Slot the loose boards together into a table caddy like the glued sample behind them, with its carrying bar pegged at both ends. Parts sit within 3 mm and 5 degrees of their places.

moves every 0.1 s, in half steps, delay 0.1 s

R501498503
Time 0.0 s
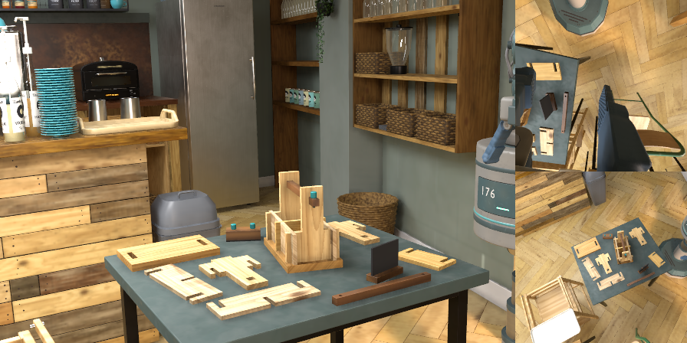C512 R631568540500600501542501409090e662442605

B500498501
B501494503
B501489507
B502483510
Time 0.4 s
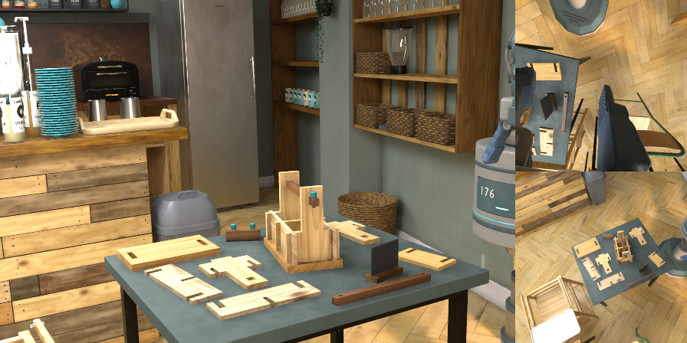C512 R631568540500600501542501409090e662442606

B502476514
B503470517
B504465520
R501496503 B504460523
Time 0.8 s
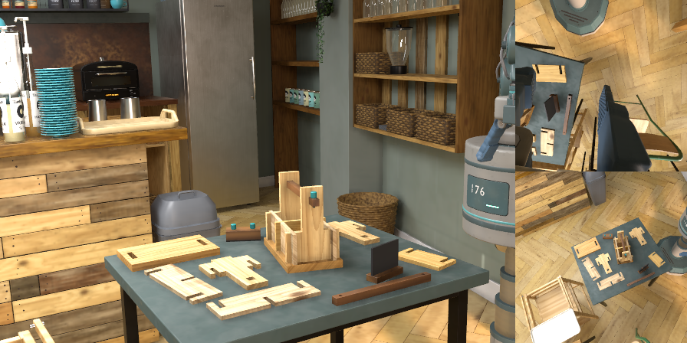C512 R630568547500600501546501411090e659442613

B505454526
B506450529
B506445531
B506441534
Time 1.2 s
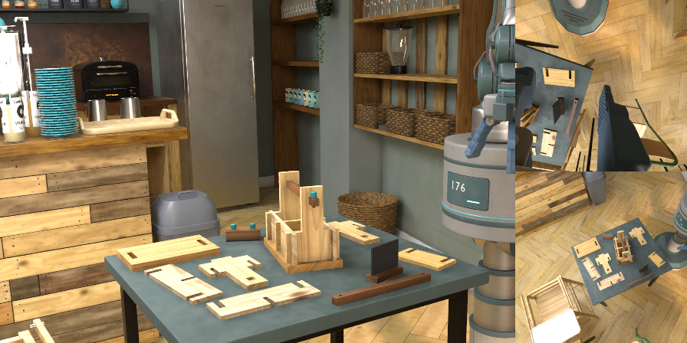C512 R629568559500600501553501415090e653442627

B507438536
B508435538
B509431539
B509429541
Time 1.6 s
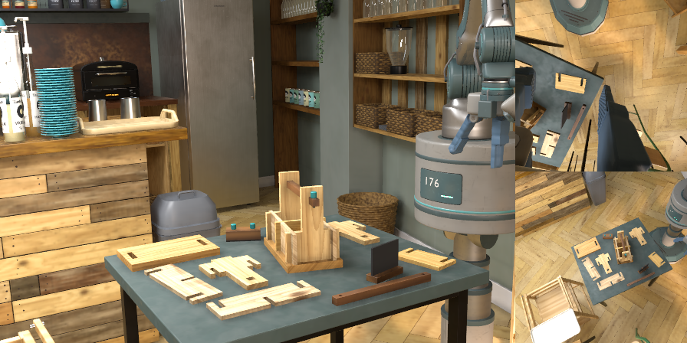C512 R626568576500600501562501421090e643442645

B509427542
B509426543
B509425543
B510424543
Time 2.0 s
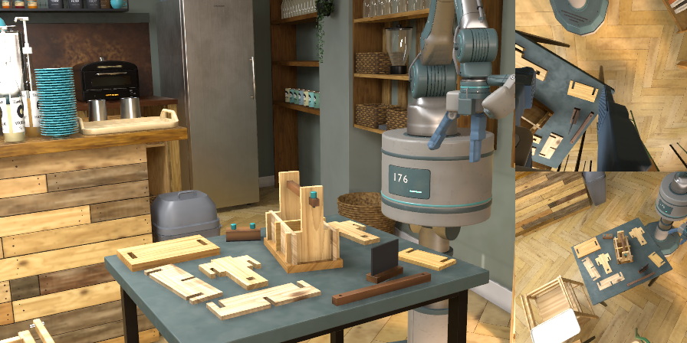C512 R620568594500600501571501430090e628442664

B510424544
B510424544
B509425543
B509427542
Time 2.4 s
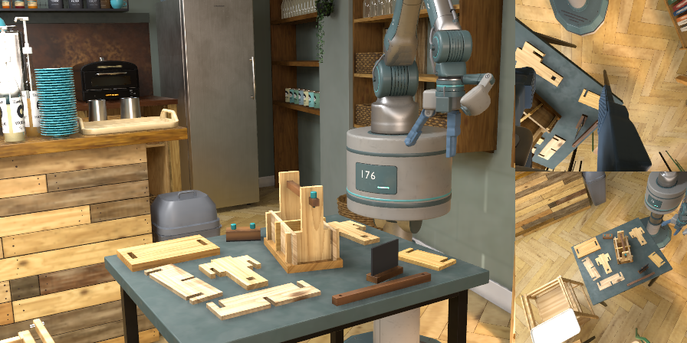C512 R611568612500600501579501439090e611442683

B509429541
B509431539
B508434538
B507437536
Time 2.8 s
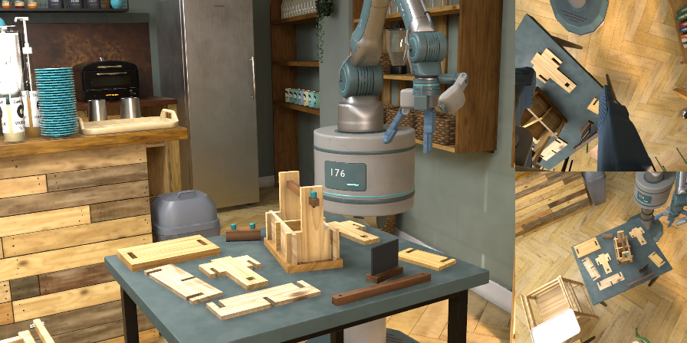C512 R601568628500600501586501449090e592442698

B507441534
B507445532
B506449530
B505453527
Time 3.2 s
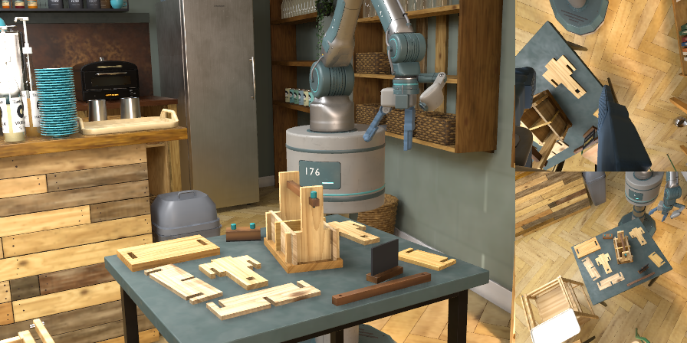C512 R592568640500600501591501458090e575442709

B504458524
B504464520
B503470517
B502475514
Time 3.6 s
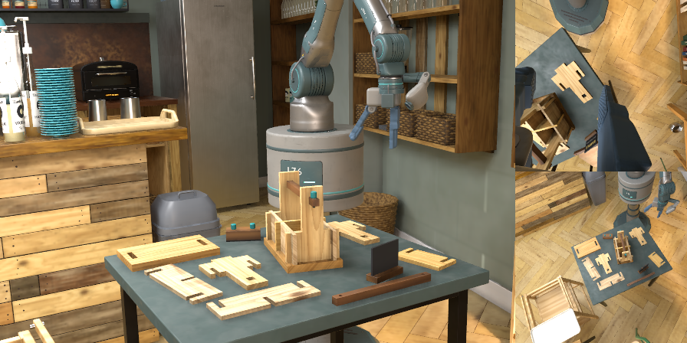C512 R584568648500600501593501464090e563442716

B502481511
B502487508
B501493504
B501497502
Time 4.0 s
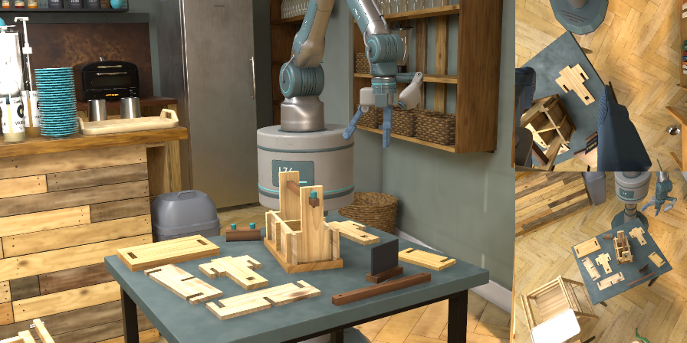C512 R581568651500600501594501467090e556442719

B503495502
B508490504
B513485507
B517479510
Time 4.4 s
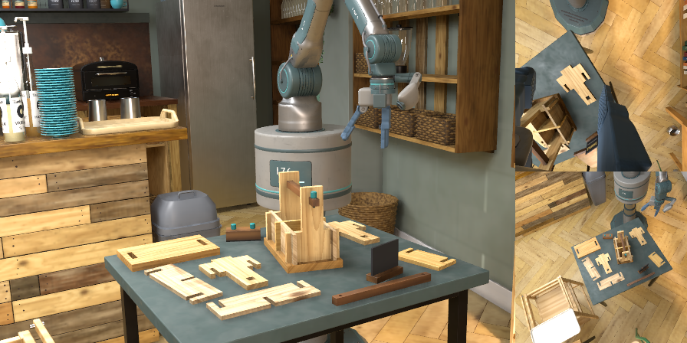C512 R579568651499600501595501468090e554442719

B521474512
B525469514
B529465516
B533460518
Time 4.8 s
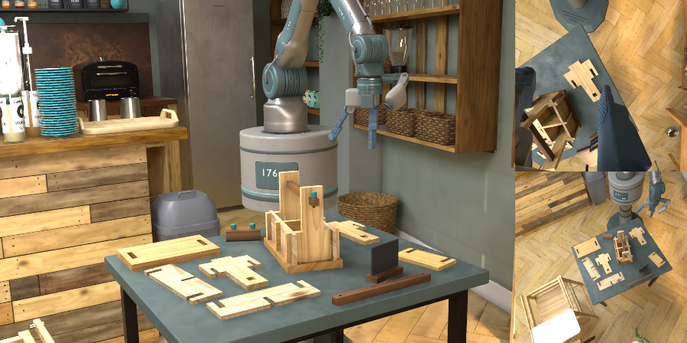C512 R570568647499600501596501471090e543442715

B536457520
B539453522
B542450523
B544447524
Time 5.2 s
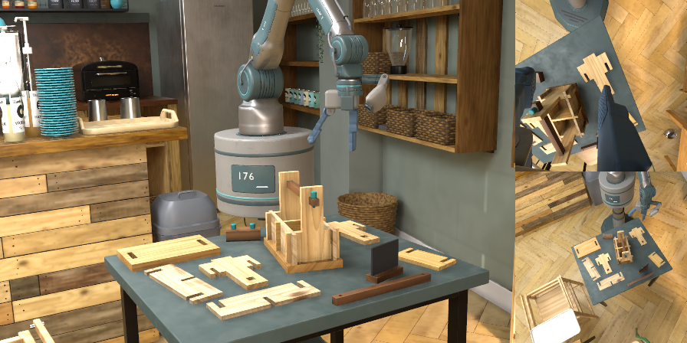C512 R555568641499600501597501477090e525442707

B545446525
B547444526
B548443526
B548442526
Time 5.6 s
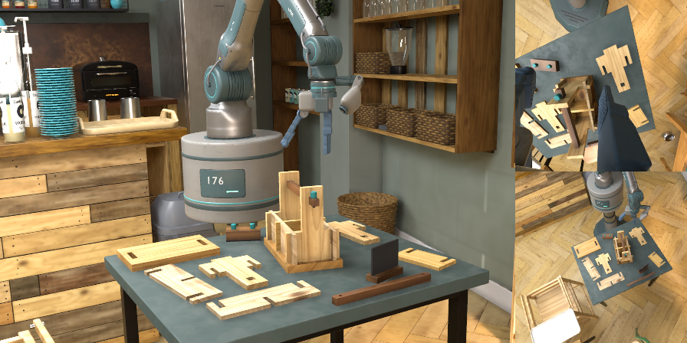C512 R537568631499600501599501484090e503442695

B548443526
B548443526
B547444526
B545445525
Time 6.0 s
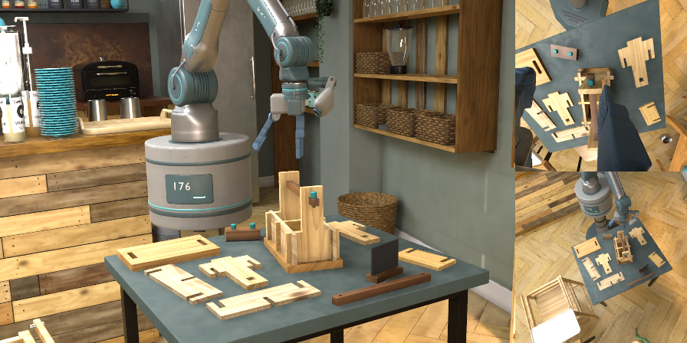C512 R519568620499600501600501492090e480442682

B544448524
B542450523
B539453522
B536456520
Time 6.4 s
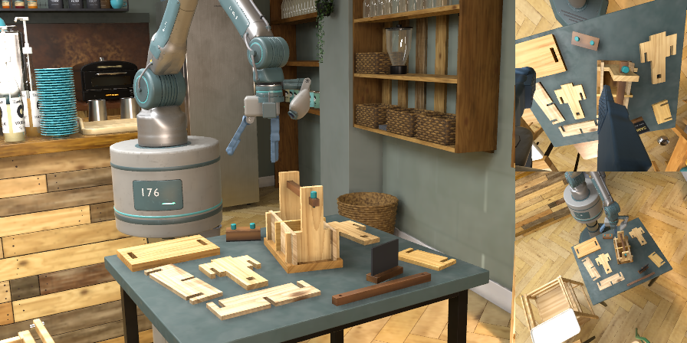C512 R504568609499600501600501499090e460442667

B533460518
B530464517
B526469515
B522474512
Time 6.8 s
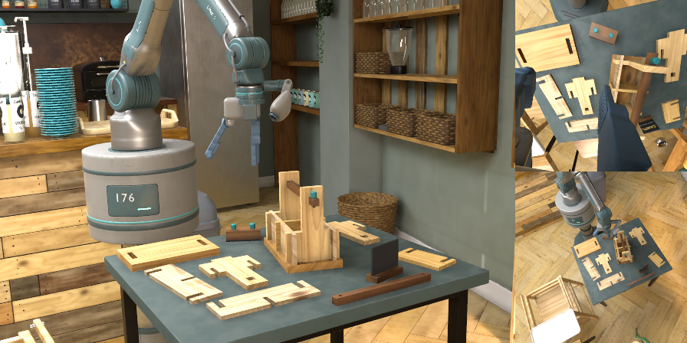C512 R493568600499600501600501504090e446442655

B517479509
B513484507
B509489505
B504494503
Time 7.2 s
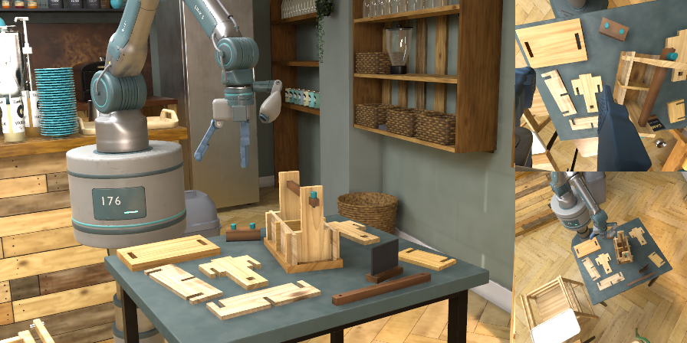C512 R488568595499600501600501507090e438442649

hold
hold
hold
hold
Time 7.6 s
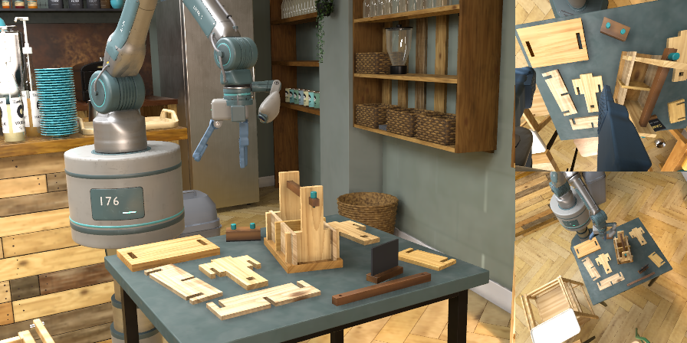C512 R488568595499600500600501507090e437442648

hold
hold
R498498499500494500483
R497502496500484500470
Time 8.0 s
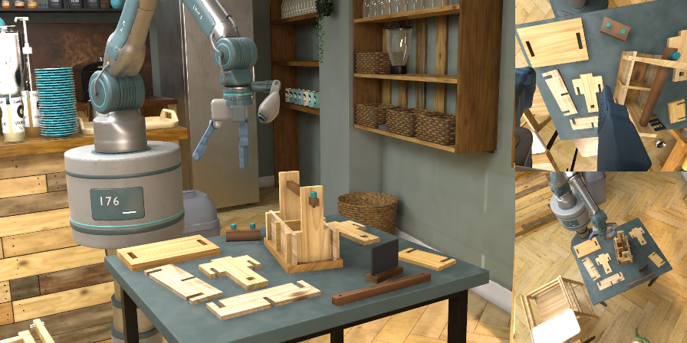C512 R487568595499600501600501507090e437442648

R498506490499470502500
R498508486499460502500
R497510483499454502500
R497510483499452502500
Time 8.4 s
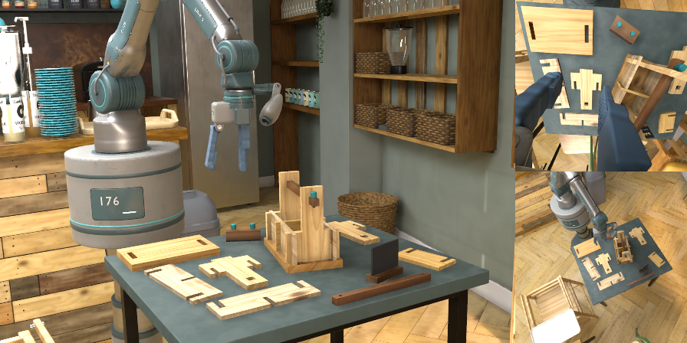C512 R488570592498600500595502530060e438443646

R497510483499450502500
R497510483499450502500
R497510483499450502500
R497510483499450502500
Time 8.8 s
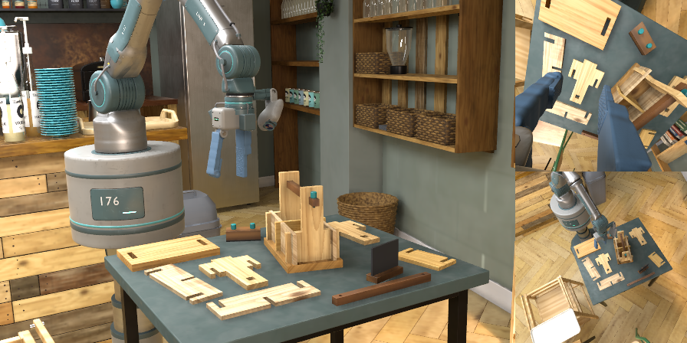C512 R488573588497600499578503563060e440446643

R497512483499450502500
R496512482501450503500
R496510482501452503500
R496512482501452503500
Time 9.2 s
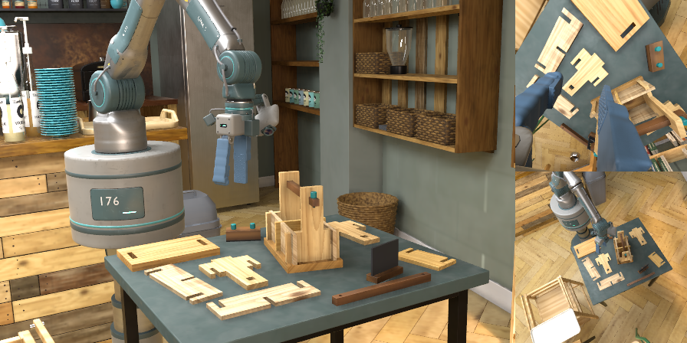C512 R487576584496600499550503587060e441449640

R496512485499450502500
R497512483499450502500
R496512482500450504500
R496512482500450504500
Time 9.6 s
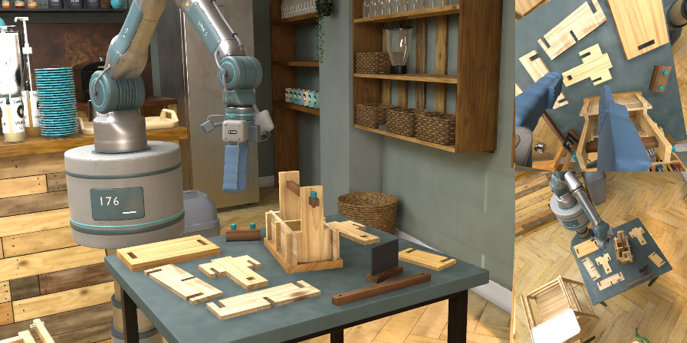C512 R487579580495600497515504599060e443451637

R496512485501450503500
R496512485503452504500
R495514484503452504500
R495512484501450503500
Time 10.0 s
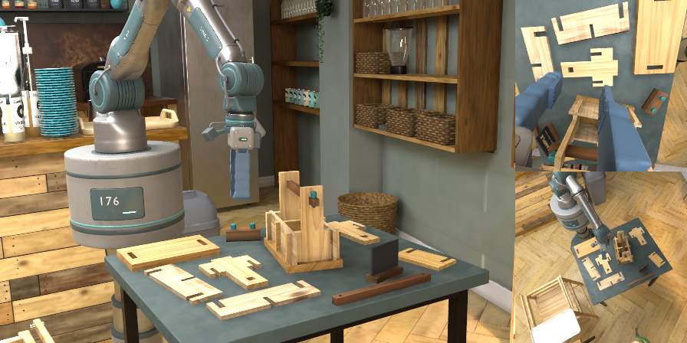C512 R487582576493600497479502598060e444454634

R495512484501450503500
R495512484502450505500
R495514484502452505500
R494514486503452504500
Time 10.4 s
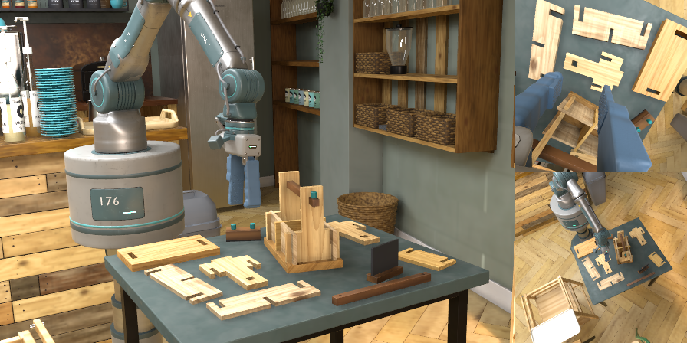C512 R486585573491600496445499583060e445457631

R492514485503450504500
R492512485503450504500
R494514486503450504500
R494514486502450505500
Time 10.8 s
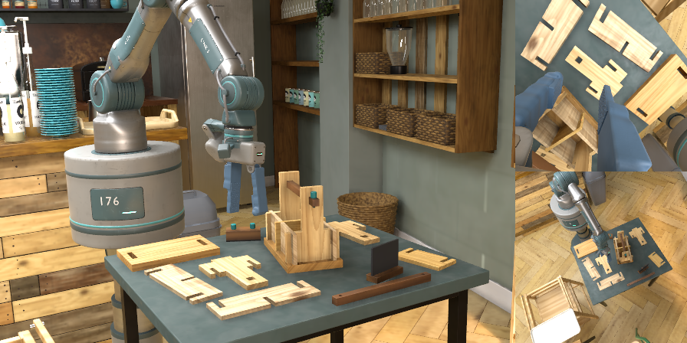C512 R485589569491599495419495558060e446460628

R494514486502450505500
R494514486504452504500
R492514485504452504500
R492514485504450504500
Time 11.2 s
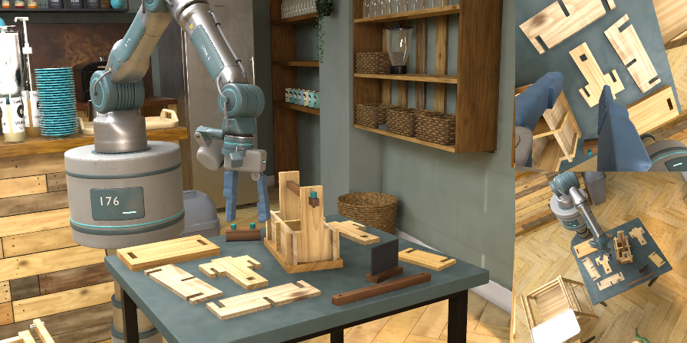C512 R484593566489599495404491525060e447464626

R491514487502450505500
R491516487502452505500
R494514486504452504500
R494516486504450504500
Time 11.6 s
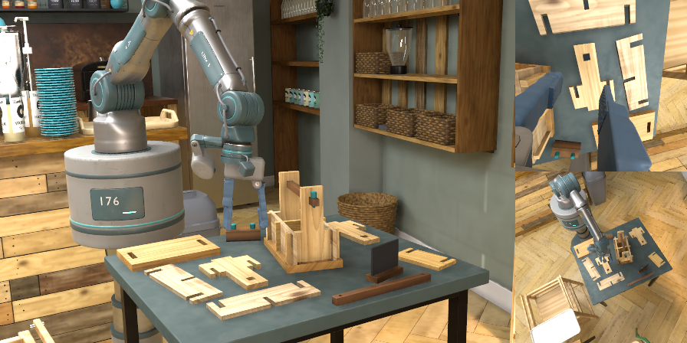C512 R483596562488599493402487489060e448467623

R493526487504452504500
R491538491504458504500
R495542493503470504500
R496538496501482503500
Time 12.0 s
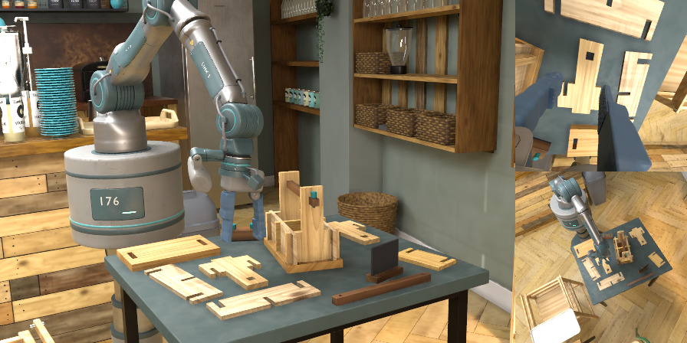C512 R481603559487599493411485457060e449472620

R497526501
R497512501
R497502501498500499500
hold
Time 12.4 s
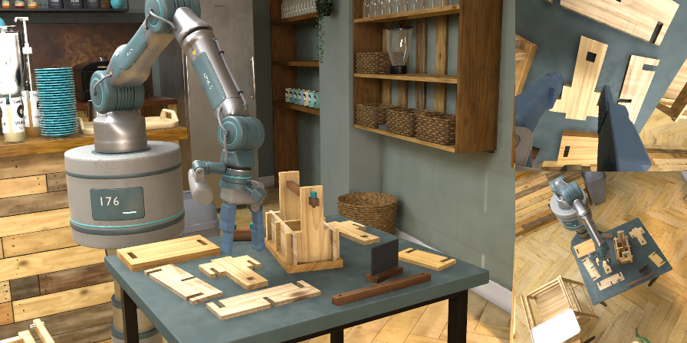C512 R481609559486599493414484452060e450476618

hold
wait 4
R496494503
R496494504
hold
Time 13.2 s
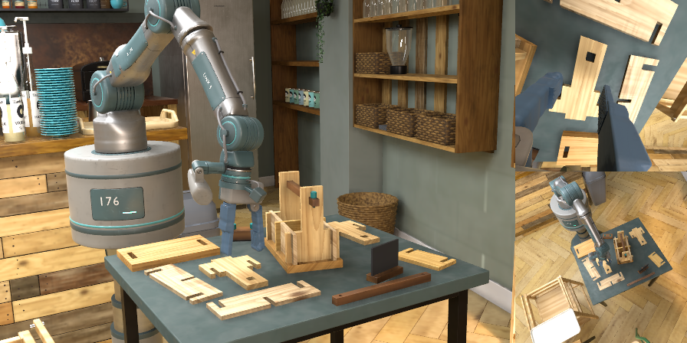C512 R481608559486599492414484452060e450476618

hold
hold
R497508501
R497522501
R497538501502500501500
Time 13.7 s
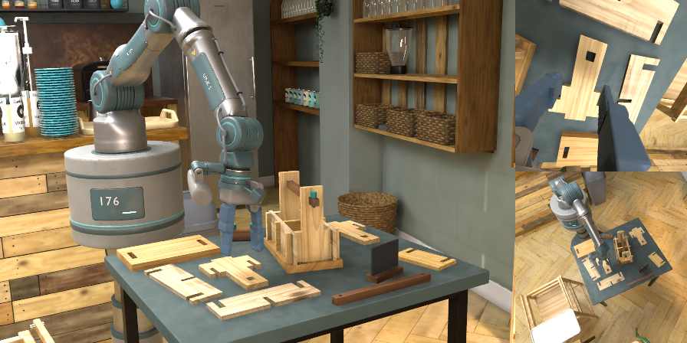C512 R481610559486599492414484452060e450476618

R497544501
R499544502
R499536502
R500522504
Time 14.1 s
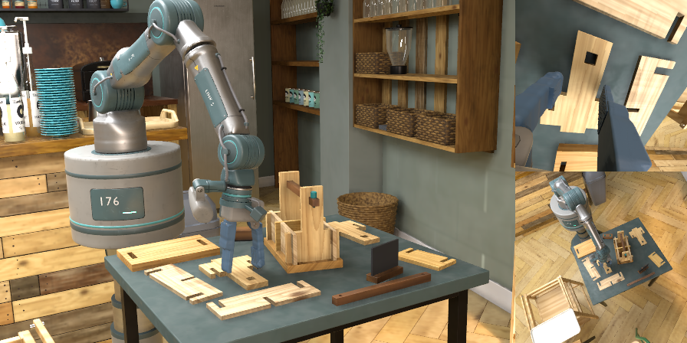C512 R481619559486599493414484452060e452483615

R500510504
hold
hold
R497496501500500500478
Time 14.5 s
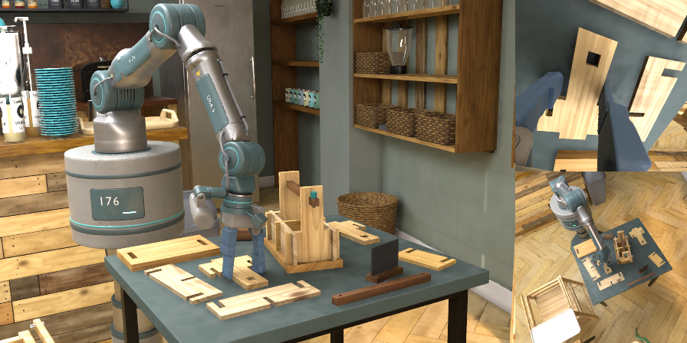C512 R481622559486599493414484452060e453485614

hold
hold
R499498502
hold
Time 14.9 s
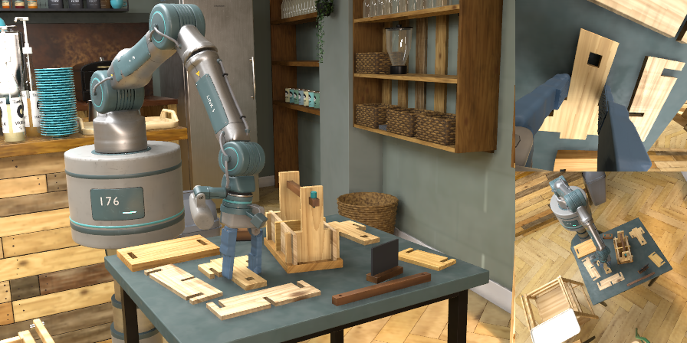C512 R481622559485599493414484452049e453485614

hold
R499488502
R497478501
R495464506500504500500
R487458513500508504500
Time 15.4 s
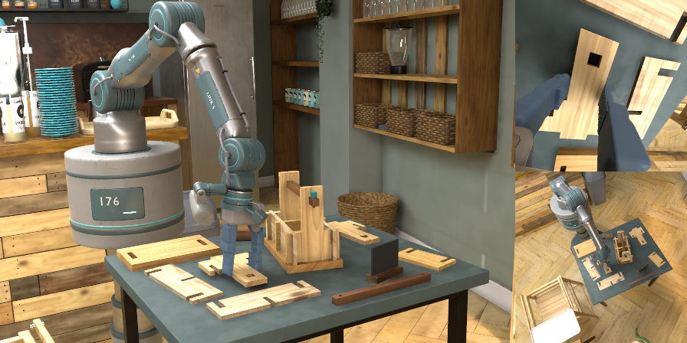C512 R481619559486599493414484452049e453484615

R475460528502516510500
R462470539504524515500
R453476548504528520500
R450478551502530523500
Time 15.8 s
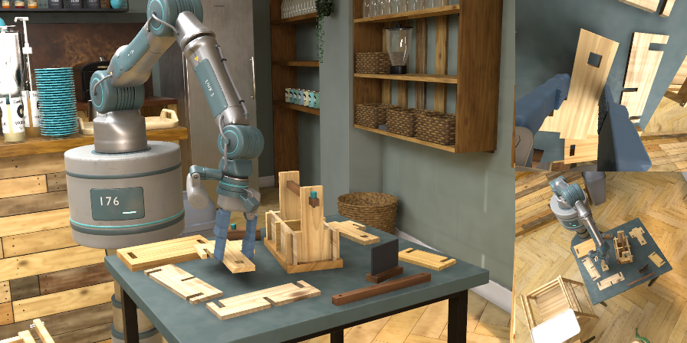C512 R475612565477597496409478464049e452478618

R448476550498532526500
R445474546495532527500
R446472545494532526500
R446468545494530526500
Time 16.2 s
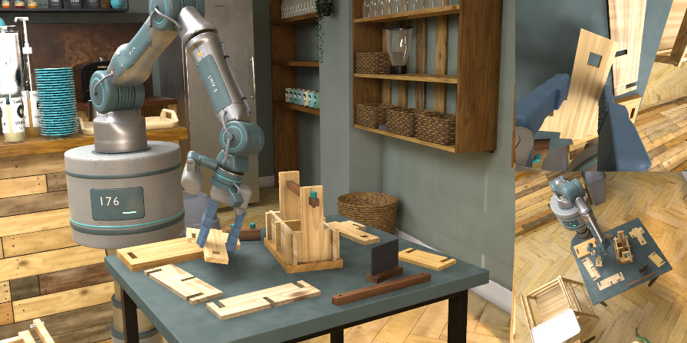C512 R464608575460592501409461486049e453474621

R445464542491530527500
R446462540488528528500
R448460537484526528500
R450460533482524527500
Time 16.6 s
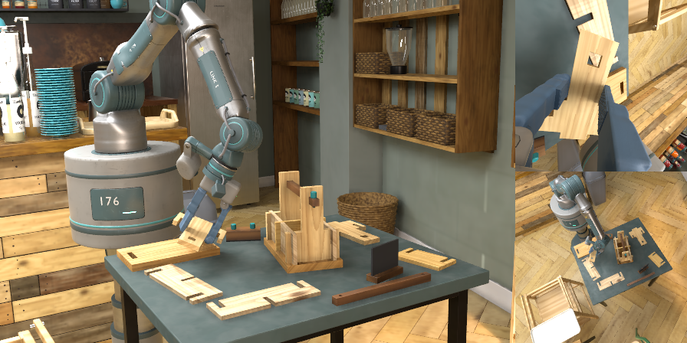C512 R454601583444583504418444508049e453471624

R451464531482522527500
R453466528480522526500
R453468526478520525500
R454472524476518526500
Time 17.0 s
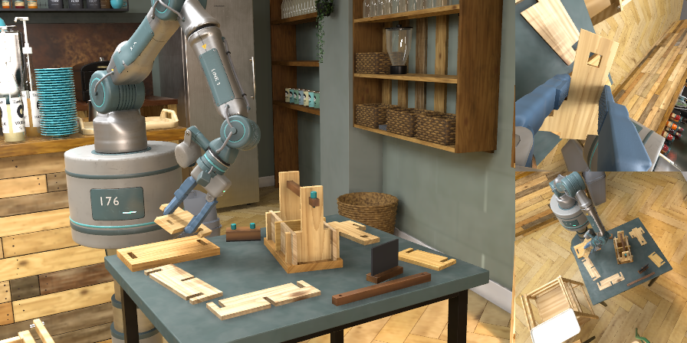C512 R444594589430572503432433530049e453468627

R455474522476516526500
R459474520474516525500
R460474518472514524500
R461474516469512522500
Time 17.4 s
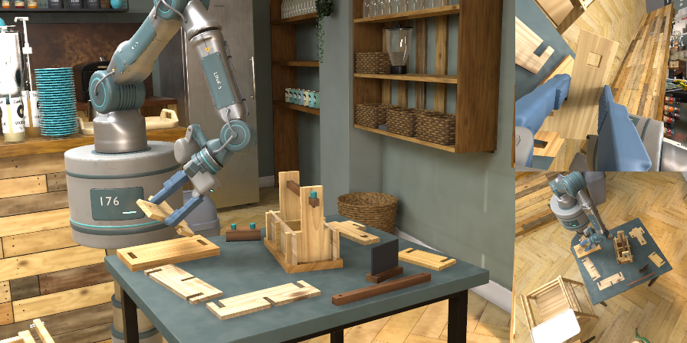C512 R435588593419558500450430550049e455468628

R463474515469510522500
R467474512467508521500
R470480510467506521500
R471484508466504519500
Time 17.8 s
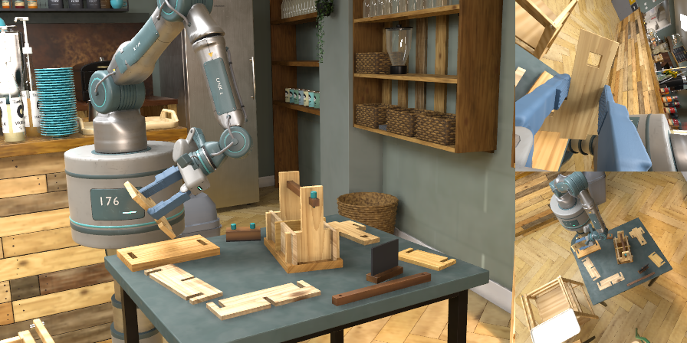C512 R428584596410544493464438570049e457469629

R471490508466502519500
R474494507465500516500
R478496504465500516500
R480496504463498515500
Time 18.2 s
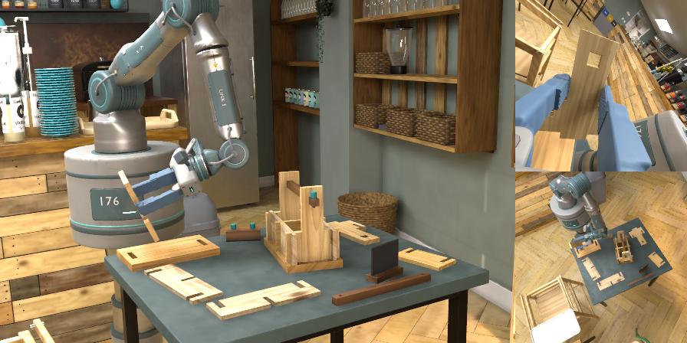C512 R423582597406529485472453584049e460473629

R481498502464496513500
R484498501462494512500
R487498500463492511500
R488502501463490511500
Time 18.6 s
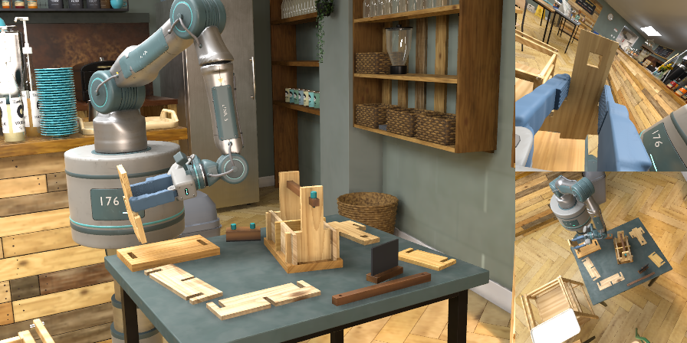C512 R419582597404514476473475593049e464480628

R491510500465490507500
R494520499468490506500
R496524500478492504500
R497524501487496503500
